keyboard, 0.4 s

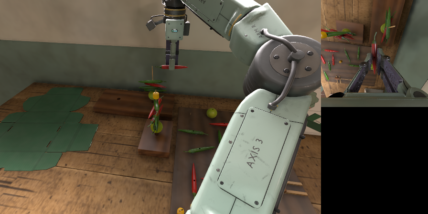R 41 248 529, -1 100 -1, 1 1 100, 12. Base. Camera 1358, 0 65 76, 100 0 0

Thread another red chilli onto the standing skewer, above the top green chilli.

> a52 f1 w51 e4 x3
